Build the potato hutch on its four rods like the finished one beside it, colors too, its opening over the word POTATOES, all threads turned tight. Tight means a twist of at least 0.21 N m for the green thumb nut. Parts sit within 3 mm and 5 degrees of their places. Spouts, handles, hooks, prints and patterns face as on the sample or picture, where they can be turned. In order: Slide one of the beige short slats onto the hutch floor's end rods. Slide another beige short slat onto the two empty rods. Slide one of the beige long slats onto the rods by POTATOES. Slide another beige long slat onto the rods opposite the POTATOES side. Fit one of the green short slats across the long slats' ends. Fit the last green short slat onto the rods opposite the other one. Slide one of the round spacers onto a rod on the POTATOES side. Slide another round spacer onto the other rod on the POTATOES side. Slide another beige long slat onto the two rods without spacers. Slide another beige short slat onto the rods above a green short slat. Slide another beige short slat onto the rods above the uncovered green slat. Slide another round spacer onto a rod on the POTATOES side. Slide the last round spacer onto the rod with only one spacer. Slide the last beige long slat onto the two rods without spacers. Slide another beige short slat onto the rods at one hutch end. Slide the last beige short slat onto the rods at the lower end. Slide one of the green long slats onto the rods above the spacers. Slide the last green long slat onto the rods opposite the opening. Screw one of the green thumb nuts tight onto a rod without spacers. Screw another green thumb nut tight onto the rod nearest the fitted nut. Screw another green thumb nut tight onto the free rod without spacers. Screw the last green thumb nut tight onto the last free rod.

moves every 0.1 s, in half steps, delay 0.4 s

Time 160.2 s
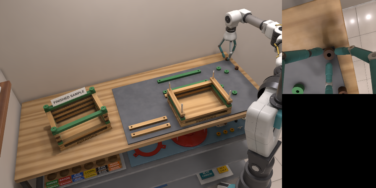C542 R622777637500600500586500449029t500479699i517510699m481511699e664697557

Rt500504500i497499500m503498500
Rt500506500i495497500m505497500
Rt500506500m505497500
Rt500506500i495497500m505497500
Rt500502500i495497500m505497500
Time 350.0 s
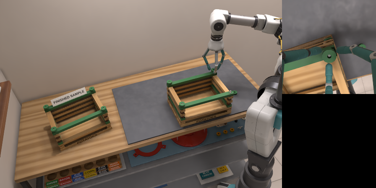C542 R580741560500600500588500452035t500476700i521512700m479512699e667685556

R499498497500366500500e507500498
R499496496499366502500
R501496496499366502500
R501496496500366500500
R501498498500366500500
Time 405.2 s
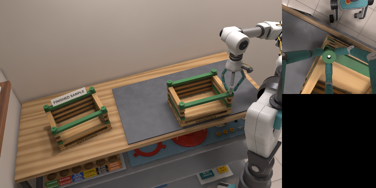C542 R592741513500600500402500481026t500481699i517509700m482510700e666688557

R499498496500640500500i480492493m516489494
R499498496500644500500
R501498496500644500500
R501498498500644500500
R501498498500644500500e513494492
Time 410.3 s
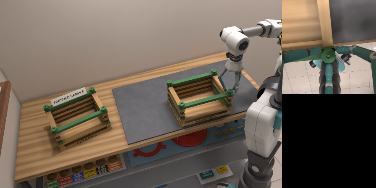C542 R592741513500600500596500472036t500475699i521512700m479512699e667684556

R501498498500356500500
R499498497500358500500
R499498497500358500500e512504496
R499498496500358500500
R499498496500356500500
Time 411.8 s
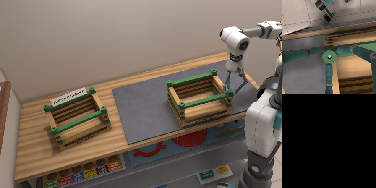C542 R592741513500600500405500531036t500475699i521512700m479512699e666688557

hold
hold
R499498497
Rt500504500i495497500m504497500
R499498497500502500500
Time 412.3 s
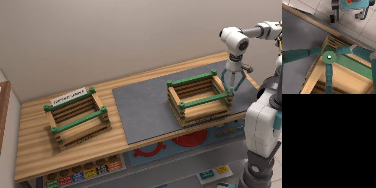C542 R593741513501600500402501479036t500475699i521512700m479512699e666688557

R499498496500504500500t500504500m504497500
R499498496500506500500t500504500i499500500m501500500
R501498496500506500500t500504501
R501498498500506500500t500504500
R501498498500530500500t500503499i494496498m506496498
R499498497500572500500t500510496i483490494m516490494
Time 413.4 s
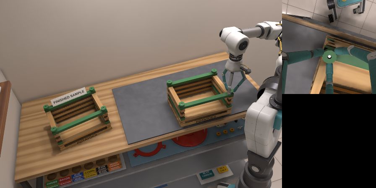C542 R592741513501600500400501505024t500483699i517509700m484511699e666688557

R501496498500644500500
R501496498500644500500e515494493
R501496498500644500500m522482489
R501496496502644501500
R501496496502644501500
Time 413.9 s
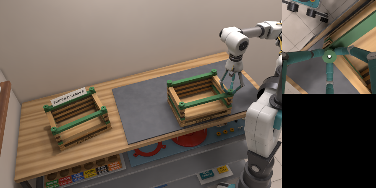C542 R592741513501600500451500587023t500484699i516509699m485511699e666687557

R501496496502642501500e513492494
R501496496500642500500
R501496496500644500500
R501496496500644500500i473488489m522482490
R501496496500644500500e515496495
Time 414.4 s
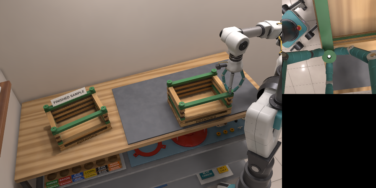C542 R592741513500600500550500587023t500483699i516508699m485510699e667686556

R501496496500644500500
R501496496500644500500
R501496496500644500500
R501496496500644500500e513492494
R501496496500644500500i472491489m520480490
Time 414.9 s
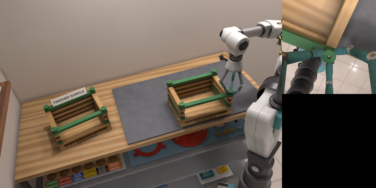C542 R592742513500600500600500502023t500483699i516508699m485510699e667685556

R503496497501644498500
R503498497501644498500i469494489m518480491
R503498497501644498500
R503496497500646500500i468496489m517479491
R506496496500646500500e515494495
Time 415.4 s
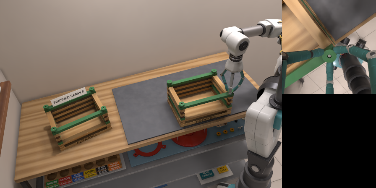C542 R592742513499600500553500415023t500483699i518505699m486510699e668684556

R506498494500646500500i466498488m516479491
R500498494500620500500t501519493i468502489m518474489
R498498495500576500500t501518493i470507490m515469488
Rt501518494i470511491m513465489
R496496494500514500500t501519493i471512492
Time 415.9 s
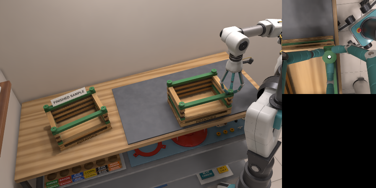C542 R593742513500600500455500411021t500484698i516501699m486513699e668683556

hold
R494496500
R494496500500494500500t501514495i483505495m514477492
R494496500500458500500t500505499i494502499m504492499
R494496498500420500500t500499500i500501500m499500500
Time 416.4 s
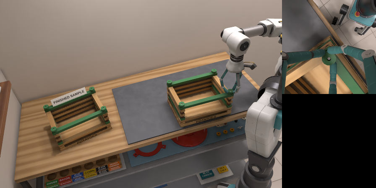C542 R593742513500600500421500438020t500485698i512496697m489517699e668682556

R494496498500402500500t500499500i500501500m498500500
R494494498502404501500t500499499i500501499m499501499e510502497
R497482497502428501500t500499500i500501499m499502500
R499470497500444500500t500496500i503504499m495502500
R499470497500436500500t500494501i505510500m494498501
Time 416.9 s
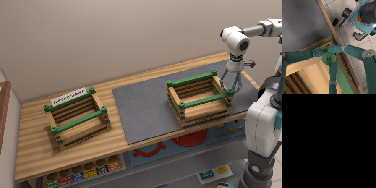C542 R593742513500600500440500420024t500482698i515497698m487518699e668683556

R499480497500414500500i505513501m494495501
R499488496500390500500t500498501i503509502m496495501
R501492496500378500500i500504501m498496500e510502497
R501494496500372500500m499498500e510502495
R499494497500370500500i499501500
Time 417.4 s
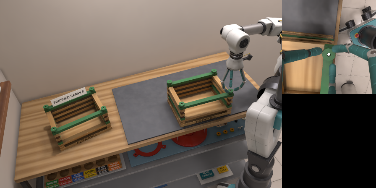C542 R592738513500600500489500401034t500476699i521505698m482518699e667682556

R499494497500370500500
R499494497500370500500
R499494496500370500500
R499494496500370500500e511504498
R501494496502370501500
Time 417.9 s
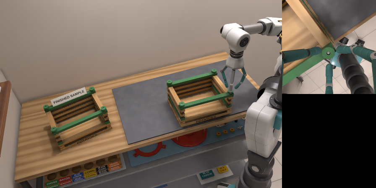C542 R592737513500600500570500428037t500476699i522512699m479513700e667682556

R501494498500370500500
R501492496500370500500
R499492497500370500500
R499494496500370500500e510504497
R499494496500370500500
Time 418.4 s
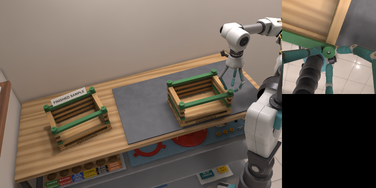C542 R592736513500600500599500514037t500476699i521512699m479513700e666683557

R499494496500370500500
R499494497500370500500
R499494497500372500500
R501494498500376500500e512508496
R501494496500394500500
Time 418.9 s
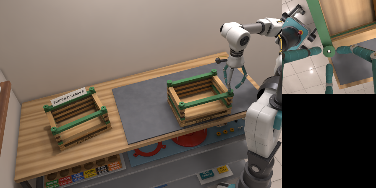C542 R593735513500600500547500588037t500476699i521512699m479513700e665684557

R499494496500416500500
R499496496500448500500
hold
hold
R499498496500498500500
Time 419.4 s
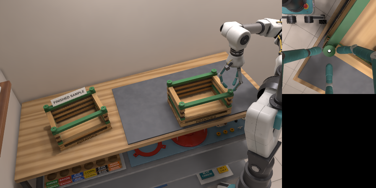C542 R593734513500600500464500593037t500476699i521512699m479513700e665686557

hold
hold
R499510497
R499520497
R501528498
R501528498
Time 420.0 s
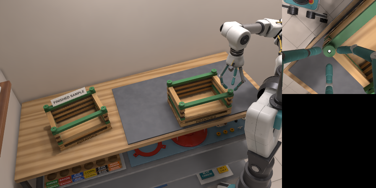C542 R592734513500600500449500586037t500476699i521512699m479513700e664686557

R501526496
R499522496
R499514496
hold
hold
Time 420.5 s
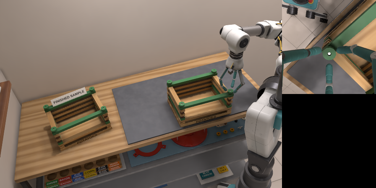C542 R593739513500600500449500586037t500476699i521512699m479513700e665688557

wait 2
R499498497500502500500t500505500i496498500m504497500
R499498497500504500500
Rm504497500
R499498496500506500500t500505500i496498500m504497500
R499498496500506500500t500500501i496498500m504497500
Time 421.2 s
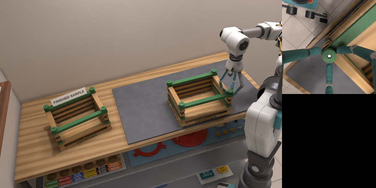C542 R592742513500600500449500586037t500476699i521512699m479513700e666689557

R499498496500514500500t500499500i501500500m505497500
R499498497500548500500t500510497i488493496m512493496e515496495
R499498497500588500500t500520492i476487490m524486489
R499498496500618500500t500520493i475487490m524485489
R499498496502630501500i474489490m522483489e513492494
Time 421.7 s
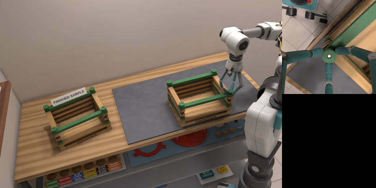C542 R592742513500600499451500587026t500481700i518510700m484509700e666689557

R497498497502634501500t500520493i469490488m521477488
R494498498502636501500t500523491i463492485m519472487
R494498500500638500500t500526490i457495484m516466486
R494498500500640500500t500527489i457499484m514463486
R501496496500638500500i464505488m513459485e517494493
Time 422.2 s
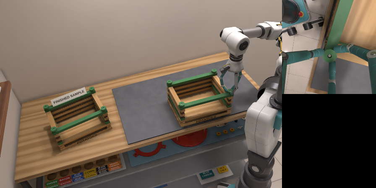C542 R593742513500600499508501600023t500483699i520504699m492514698e667688557

R503496497502638501500t501525490i466510489m510454485
R506494494500638500500t501526490i477510493m507458487
R501498496500638500500t500520493i481492491m516480489
R499500496500636500500t500492505i508508507m487496506
R500500494501636498500t500496504i505506507m490495506e508494496
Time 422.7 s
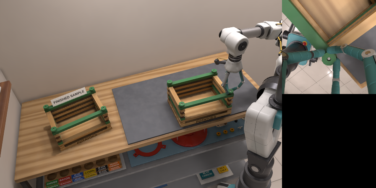C542 R591742513500600499587500549010t500488696i505494694m504514695e666687557

R499498491501626498500t500499503m490494506
R498498495500486500500t500504500i499506503m490493504
Rt500506499i497506502m489494504
Rt500507499
hold
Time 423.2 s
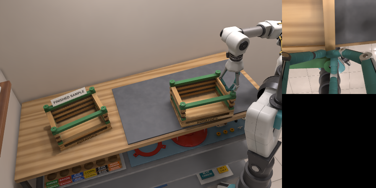C542 R593742514500600500589500454007t500486699i504496696m508508695e667686556

Rt500507499
R498500493t500503499i503507501m489501502
R500488494500492500500t500497499i507510501m484503502
R500474494500482500500t500491499i512513501m479506502
R500470494500450500500t500486499i516515501m474508503
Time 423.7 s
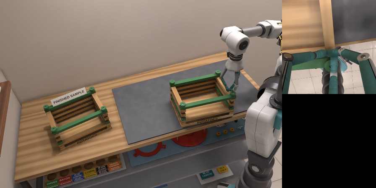C542 R593741514500600500591500459006t500489701i504496699m507508697e667686556

R498478493500416500500i511508500m475507502
R499490497500390500500m485501501
R499492497500376500500i502501500m496497500
R501492498500372500500
R501492496500368500500e512506496
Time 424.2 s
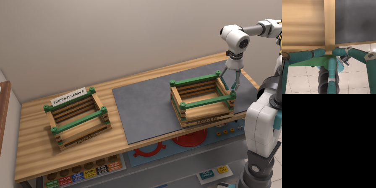C542 R593738514500600500595500469023t500481700i515509699m489513699e667685557

R499494497500368500500m502499500e510502495
R499494496500368500500
R499494496500368500500
R499494496500368500500
R501494498500368500500
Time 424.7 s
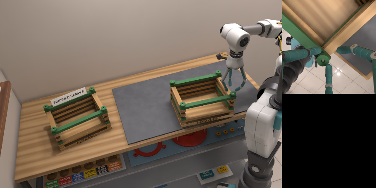C542 R592737514500600500586500552038t500475699i522512699m477513699e666687557

R501492498500368500500e508506496
R499492497500368500500e510502497
R499492496500368500500e508500496
R499494496500368500500
R499494496500368500500
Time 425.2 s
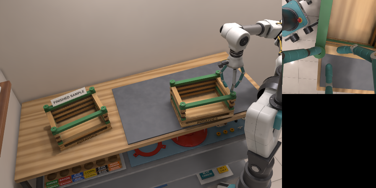C542 R592736514500600500507500600037t500475699i522512699m479512699e665688557

R499494496500368500500
R499494497501372498500
R499494497500388500500e510504497
R499494496500410500500
R501494496500444500500
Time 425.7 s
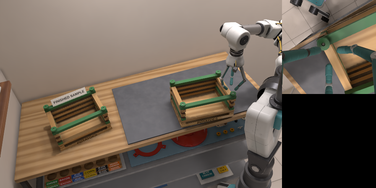C542 R592735514500600500423500564037t500475699i522512699m479512699e664688558

hold
hold
hold
hold
R505504480502500501500
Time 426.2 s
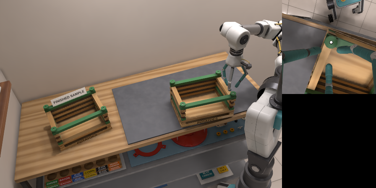C542 R592734514500600500400500494037t500475699i522512699m479512699e663689558

R508512467
R510522461
R507528469
R505530480
R504528489
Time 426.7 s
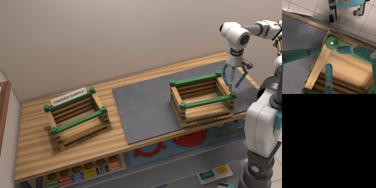C542 R593735513500600500400500490037t500475699i522512699m479512699e663689558

R502520494
hold
hold
hold
hold
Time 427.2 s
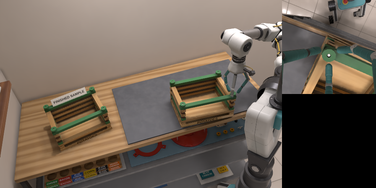C542 R594741508500600500400500490037t500475699i522512699m479512699e662691558

R499498496500502500500t500505500i496498500m504498500
R499498496500504500500
R499498496500506500500t500505500i496498500m504498500
R499498497500506500500t500505500i496498500m504498500
R499498497500506500500t500505500i496498500m500499500
R499498497500514500500t500499500i496498500m499500500
R499498496500548500500t500505498i494496498m507496498
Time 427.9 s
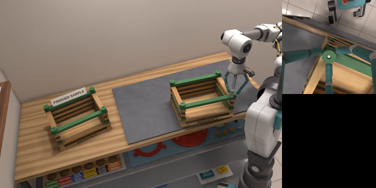C542 R594742508500600500400500491030t500479699i519511699m481511699e663692558

R499498496500588500500t500515495i482490493m520488493
R499498496500618500500t500517494i481490492m520488492e519492494
R499498496500632500500t500519493i477490491m521485491
R498498495502636501500t500521492i472491489m520480490
R497498497502636501500t500520493i471496490m518476490
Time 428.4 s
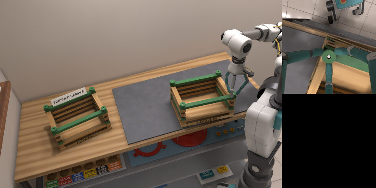C542 R594742508500600500400500502026t500481700i516509700m482511700e663692558

R497498497502636501500t500522492i466499488m517470488e521488495
R497498497500638500500t500525490i463502486m516465486
R496498499500638500500t501527490i462506487m514460485
R503496499500638500500t501525490i469511490m513455484
R503494499502638501500t500523491i474498489m518469487
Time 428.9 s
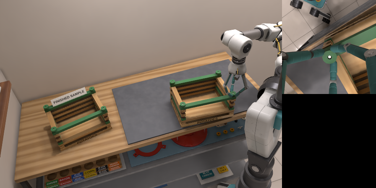C542 R595742508501600500439500580022t500484698i518498698m493517698e663691558

R504494499502638501500t500523491i475496488m518466487
R503494497502638501500t500523492i475496489m511469490
R501494496502638501500i474497489m504472493e519488494
R501496498500636500500t500522492i475497490m500482498
R503500499500628500500t500522492i474497489m501482497
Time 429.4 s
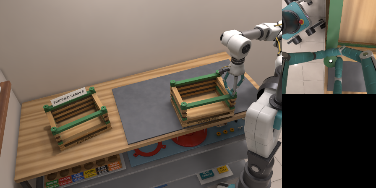C542 R594742508501600500533500595014t500490696i506493694m508520693e664689558

R504500499500592500500t500492503i500512505m479495511
R504502499500552500500
R506502500i498514505m478497511
Rt500501500i495513502m484496508
Rt500512496i481507496m496490502
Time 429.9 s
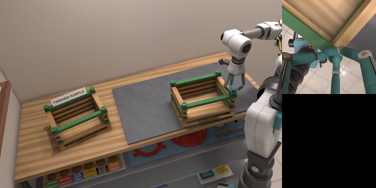C542 R594742508500600499597500526013t500494696i506490694m520505688e665687557

Rt500502501i494515503m481500509
Rt500499501i493514502m485498508
Rt500509497i481507496m496491502
R501498496500500500500t500519491i469500487m507485494
Rt500523489i464497483m512482490
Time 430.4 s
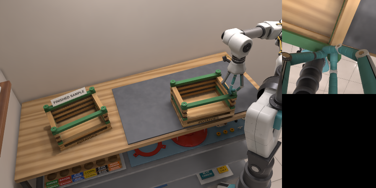C542 R594741509499600500600501503015t500491698i508486696m517501691e666687557

hold
R503498497t500522491i463497484m513482489
hold
Rt500511496i475504491m508488493
Rt500510496i479498491m508490493
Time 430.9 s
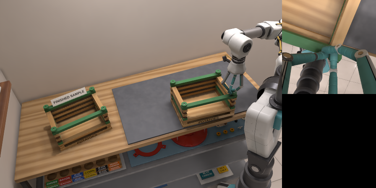C542 R593741509499600501600501503014t500494696i507485696m518500691e665687557

R505488498t500505498i485501494m501494497
R503472497501496498500t500489503i504512502m481506505
R507460498501488498500t500475506i524523507m461517510
R513460500501480498500t500470507i530526508m457519511
R520472503501474498500
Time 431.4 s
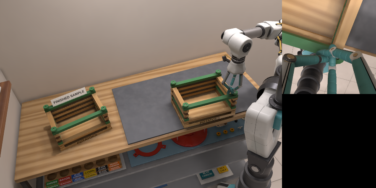C542 R593741508498600500600502503020t500504693i496479691m523494689e665687557

R526484505499474497500i507517502m485505502
R522494504499480497500
hold
hold
hold
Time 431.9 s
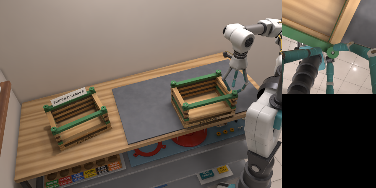C542 R596735509499600500599501514036t500475699i524504699m481514700e666685557

hold
R499508496
R497520497
R497526497
R497526497
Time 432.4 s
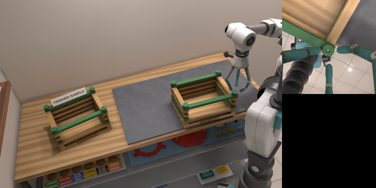C542 R598734510500600500598500520038t500475699i522512699m478513699e669686556

R499524496
R499522496
hold
hold
R499500497
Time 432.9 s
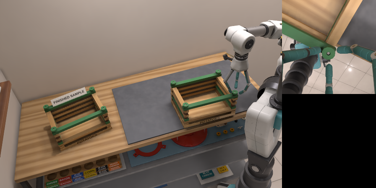C542 R598739510501600500598499520038t500475699i522512699m478513699e669687556

hold
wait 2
Rt500503500i498499500m502499500
Rt500505500i496498500m504497500
hold
Rt500505500i496498500m504498500
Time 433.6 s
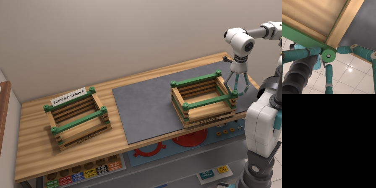C542 R597741510500600500598500520038t500475699i522512699m478513699e670688555

Rt500505500i496498500m504498500
Rt500500499i496498500m504498500
Rt500499500i501500500m504498500
Rt500507498i494496498m506496498
Rt500518495i481489493m518490493
Rt500523493i475486490m523487490
